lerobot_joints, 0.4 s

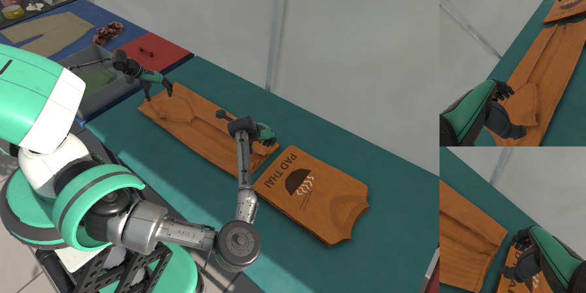R joints 74 64 -65 110 55 -70 47, 556 -260 146, 0 -1 -100, 100 -1 0, 47, tips 15 15 125, 21 78 125, 4 78 125, -12 78 122, -28 80 109. L joints 62 70 -53 114 74 -62 12, 510 236 144, 0 0 -100, -87 49 0, 75, tips 15 -2 124, 21 -91 125, 4 -92 125, -13 -92 122, -27 -90 109. Torso joints 238. Base. Camera 34 -604 902, 44 45 -77, 67 -74 -5
{"right_j1.pos": 73.8, "right_j2.pos": 64.1, "right_j3.pos": -64.7, "right_j4.pos": 109.7, "right_j5.pos": 55.1, "right_j6.pos": -70.5, "right_j7.pos": 46.5, "right_grip.pos": 49, "right_thumb_x.pos": 15.0, "right_thumb_y.pos": 15.3, "right_thumb_z.pos": 124.5, "right_index_x.pos": 21.2, "right_index_y.pos": 77.7, "right_index_z.pos": 125.1, "right_middle_x.pos": 3.7, "right_middle_y.pos": 77.6, "right_middle_z.pos": 125.2, "right_ring_x.pos": -12.3, "right_ring_y.pos": 78.3, "right_ring_z.pos": 121.7, "right_little_x.pos": -27.8, "right_little_y.pos": 80.1, "right_little_z.pos": 109.2, "left_j1.pos": 62.3, "left_j2.pos": 69.8, "left_j3.pos": -52.9, "left_j4.pos": 114.3, "left_j5.pos": 73.7, "left_j6.pos": -61.6, "left_j7.pos": 12.0, "left_grip.pos": 78, "left_thumb_x.pos": 15.1, "left_thumb_y.pos": -2.0, "left_thumb_z.pos": 124.3, "left_index_x.pos": 21.4, "left_index_y.pos": -91.5, "left_index_z.pos": 125.3, "left_middle_x.pos": 3.8, "left_middle_y.pos": -91.7, "left_middle_z.pos": 125.1, "left_ring_x.pos": -12.7, "left_ring_y.pos": -92.2, "left_ring_z.pos": 121.9, "left_little_x.pos": -26.8, "left_little_y.pos": -90.1, "left_little_z.pos": 108.8, "t1.pos": 237.8, "forward.pos": 0.0, "left.pos": 0.0, "turn_left.pos": 0.0}

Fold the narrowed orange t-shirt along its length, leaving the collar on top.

{"right_j1.pos": 78.9, "right_j2.pos": 65.5, "right_j3.pos": -62.3, "right_j4.pos": 112.3, "right_j5.pos": 58.6, "right_j6.pos": -74.8, "right_j7.pos": 46.0, "right_grip.pos": 49, "right_thumb_x.pos": 14.9, "right_thumb_y.pos": 15.1, "right_thumb_z.pos": 124.5, "right_index_x.pos": 21.2, "right_index_y.pos": 78.2, "right_index_z.pos": 125.2, "right_middle_x.pos": 3.8, "right_middle_y.pos": 77.3, "right_middle_z.pos": 124.7, "right_ring_x.pos": -12.3, "right_ring_y.pos": 77.9, "right_ring_z.pos": 121.7, "right_little_x.pos": -27.7, "right_little_y.pos": 80.2, "right_little_z.pos": 109.1, "left_j1.pos": 67.3, "left_j2.pos": 71.3, "left_j3.pos": -50.3, "left_j4.pos": 116.8, "left_j5.pos": 77.1, "left_j6.pos": -65.9, "left_j7.pos": 12.9, "left_grip.pos": 77, "left_thumb_x.pos": 15.2, "left_thumb_y.pos": -2.8, "left_thumb_z.pos": 124.3, "left_index_x.pos": 21.3, "left_index_y.pos": -90.9, "left_index_z.pos": 125.2, "left_middle_x.pos": 3.8, "left_middle_y.pos": -91.2, "left_middle_z.pos": 125.1, "left_ring_x.pos": -12.7, "left_ring_y.pos": -91.8, "left_ring_z.pos": 121.9, "left_little_x.pos": -27.5, "left_little_y.pos": -93.2, "left_little_z.pos": 107.7, "t1.pos": 205.1, "forward.pos": 0.1, "left.pos": 0.0, "turn_left.pos": 0.0}
